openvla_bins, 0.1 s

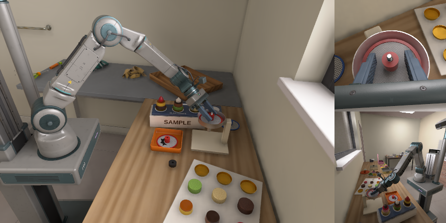R 196 17 921, 64 77 -2, -54 43 -73, 46. Base. Camera 656, 3 -85 -53

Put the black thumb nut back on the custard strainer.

128 127 128 129 128 128 107 128 128 128
